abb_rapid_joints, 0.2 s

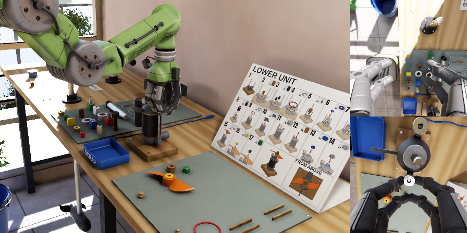R joints -19 37 -8 77 129 136 135, 572 -29 151, 0 0 -100, 98 21 0, 13, tips 18 -13 146, 18 16 146, -18 6 143, -18 -4 143. L joints 40 -15 82 46 120 147 -99, 405 467 245, 0 0 -100, 100 0 0, 63, tips 18 40 147, 18 -39 147, -18 -39 147, -18 39 147. Torso joints 830. Base. Camera 21 -906 555, 52 77 -38, 84 -55 4
T_ROB_R: MoveAbsJ [-18.9,37.3,-7.7,77.4,128.6,136.4,135.2], vmax, fine, tool0;
T_ROB_R: g_MoveTo 13.2;
T_ROB_R: Set_thumb [18.2,-13.2,146.2];
T_ROB_R: Set_index [18.4,16.0,146.2];
T_ROB_R: Set_middle [-18.4,5.5,142.9];
T_ROB_R: Set_ring [-18.4,-3.6,142.6];
T_ROB_L: MoveAbsJ [39.7,-15.4,81.7,46.4,120.1,147.3,-99.4], vmax, fine, tool0;
T_ROB_L: g_MoveTo 63.4;
T_ROB_L: Set_thumb [18.4,39.9,146.6];
T_ROB_L: Set_index [18.4,-39.5,146.9];
T_ROB_L: Set_middle [-18.4,-39.5,146.9];
T_ROB_L: Set_ring [-18.4,39.5,146.9];
Set_torso [830.5];
Set_base [0.0,0.0,0.0];

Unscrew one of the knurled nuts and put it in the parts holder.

T_ROB_R: MoveAbsJ [-18.8,37.7,-7.3,76.2,129.8,135.2,122.5], vmax, fine, tool0;
T_ROB_R: g_MoveTo 0.0;
T_ROB_R: Set_thumb [18.0,21.3,124.2];
T_ROB_R: Set_index [18.4,-30.8,112.3];
T_ROB_R: Set_middle [-18.4,-30.9,113.8];
T_ROB_R: Set_ring [-18.4,33.3,113.6];
T_ROB_L: g_MoveTo 64.1;
T_ROB_L: Set_index [18.4,-39.8,146.9];
T_ROB_L: Set_middle [-18.4,-39.8,146.9];
T_ROB_L: Set_ring [-18.4,39.8,146.9];
Set_base [-0.1,0.1,0.0];
